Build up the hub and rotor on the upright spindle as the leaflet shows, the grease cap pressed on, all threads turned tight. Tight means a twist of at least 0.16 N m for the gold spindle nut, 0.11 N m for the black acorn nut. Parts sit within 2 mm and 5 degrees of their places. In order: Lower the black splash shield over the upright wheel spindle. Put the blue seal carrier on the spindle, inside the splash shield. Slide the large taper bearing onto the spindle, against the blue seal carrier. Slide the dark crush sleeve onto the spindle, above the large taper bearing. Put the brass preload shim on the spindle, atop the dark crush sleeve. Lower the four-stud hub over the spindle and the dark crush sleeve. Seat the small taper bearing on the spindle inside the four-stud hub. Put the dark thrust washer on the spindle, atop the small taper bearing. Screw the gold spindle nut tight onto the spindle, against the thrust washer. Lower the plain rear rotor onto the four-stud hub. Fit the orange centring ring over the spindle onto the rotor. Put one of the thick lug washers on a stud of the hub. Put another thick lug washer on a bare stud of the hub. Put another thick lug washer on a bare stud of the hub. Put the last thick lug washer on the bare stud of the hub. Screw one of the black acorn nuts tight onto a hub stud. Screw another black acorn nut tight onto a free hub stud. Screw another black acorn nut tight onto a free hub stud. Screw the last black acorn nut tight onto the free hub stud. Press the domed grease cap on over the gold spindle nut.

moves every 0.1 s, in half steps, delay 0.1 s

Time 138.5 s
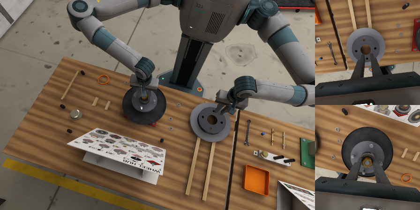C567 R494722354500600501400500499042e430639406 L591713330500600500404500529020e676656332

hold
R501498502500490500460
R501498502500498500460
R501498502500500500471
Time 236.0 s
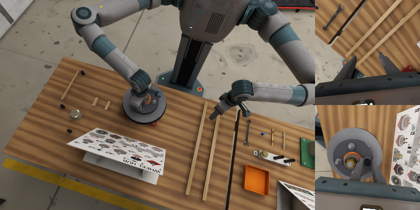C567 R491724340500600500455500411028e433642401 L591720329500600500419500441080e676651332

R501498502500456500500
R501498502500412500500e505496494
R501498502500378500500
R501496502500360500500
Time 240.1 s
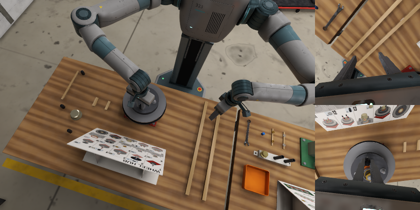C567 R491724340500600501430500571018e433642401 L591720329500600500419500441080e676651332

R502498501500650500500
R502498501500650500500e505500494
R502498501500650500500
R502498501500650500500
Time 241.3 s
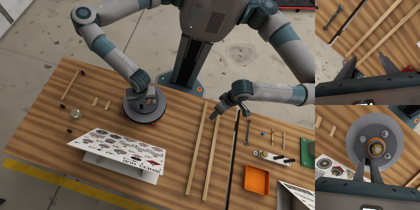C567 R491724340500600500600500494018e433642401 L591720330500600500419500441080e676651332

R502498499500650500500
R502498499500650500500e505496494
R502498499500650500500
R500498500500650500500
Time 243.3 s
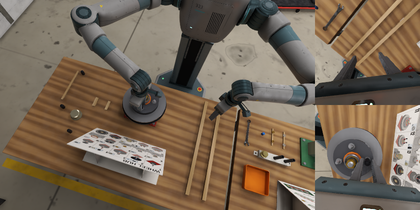C567 R491724340500600500460500409028e434641401 L591720329500600500419500441080e676651332

R501498502500378500500
R501498502500360500500e501502498
R501498502500354500500
R501498502500352500500
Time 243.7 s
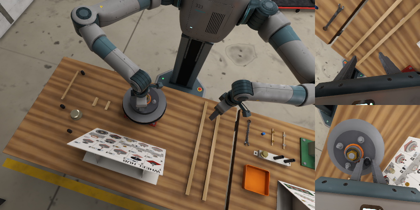C567 R491724340500600500517500402028e434642401 L591720329500600500419500441080e676651332

R501498502500350500500
R501498502500350500500e500500500
R501498504500350500500
R501498504499350498500
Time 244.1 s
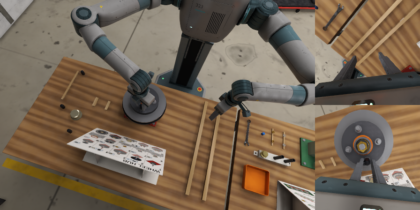C567 R491724340500600500588500453028e434642401 L591720329500600500419500441080e676651332

R501496502499350498500
R501496502499350498500e500500500
R499498502500350500500
R499498502500352500500
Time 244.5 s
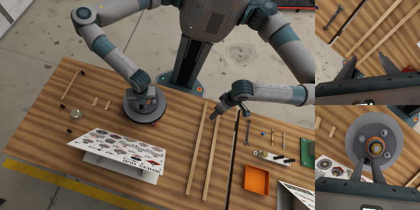C567 R491724340500600500595500531028e433642401 L591720329500600500419500441080e676651332

R501498502500352500500
R501498502500350500500e501500498
R501498502500350500500
R501498502500350500500
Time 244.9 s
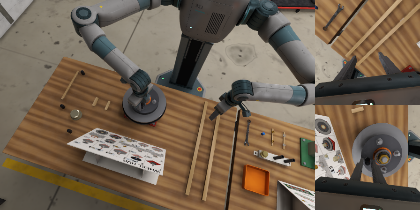C567 R491724340500600500553500585028e433642401 L591720329500600500419500441080e676651332

R501498502500350500500
R501498502500350500500
R501498504500350500500e501502498
R501498504500350500500
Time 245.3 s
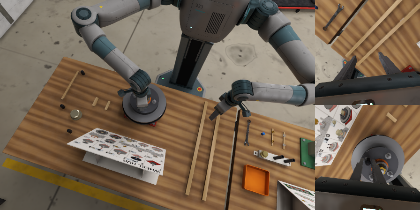C567 R491724340500600500465500594028e433643401 L591720329500600500419500441080e676651332

R501498504500350500500
R501498502500350500500
R501498502500352500500e505500494
R501498502500358500500
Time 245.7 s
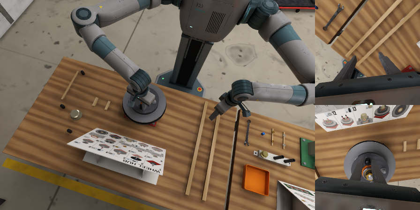C567 R491724340500600500413500549028e433643401 L591720329500600500419500441080e676651332

R501498502500396500500
R501498502500438500500
hold
R501498502500490500472
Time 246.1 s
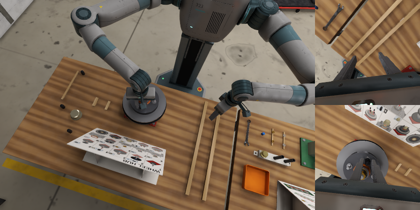C567 R491724340500600500400500496028e433643401 L591720329500600500419500441080e676651332

hold
hold
hold
R501498504500508500500
R501498504500546500500
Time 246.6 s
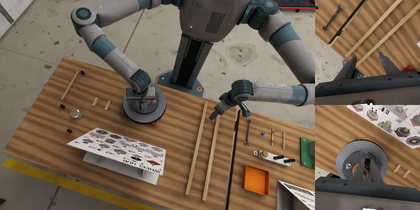C567 R491724340500600500400500495018e433643401 L591720329500600500419500441080e676651332

R501498504500588500500
R501498504500622500500e503496497
R503498503500640500500
R503498503500646500500
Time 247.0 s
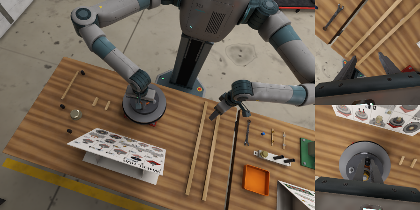C567 R491724340500600500405500530018e433643401 L591720329500600500419500441080e676651332

R503498503500648500500
R503498503500650500500
R502498501500650500500e501502498
R502498501500650500500
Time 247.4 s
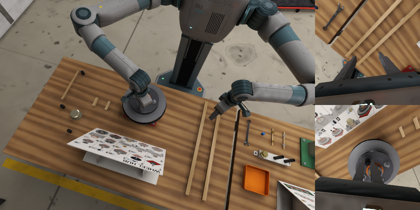C567 R490724340500600500463500593018e433643401 L591720329500600500419500441080e676651332

R502498501500650500500
R504498501500650500500e505498494
R504498501500650500500
R504498501500650500500
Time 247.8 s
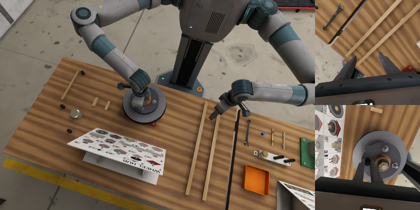C567 R490724340500600500532500595018e433643401 L591720330500600500419500441080e676651332

R504498499500650500500
R502498499500650500500e505496494
R502498499500650500500
R502498499500650500500
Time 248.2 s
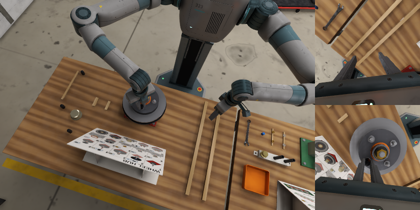C567 R491724340500600500594500533018e433642401 L591720330500600500419500441080e676651332

R502498499500650500500
R502498499500650500500
R502498499500650500500e505498494
R502498499500650500500
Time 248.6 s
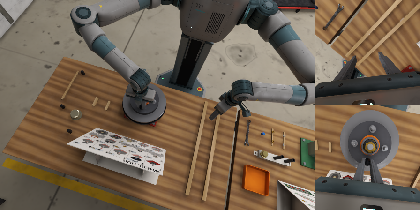C567 R491724340500600500589500455018e433642401 L591720329500600500419500441080e676651332

R500498500500648500500
R500498500500648500500
R500498500500650500500
R500498500500650500500e505496494
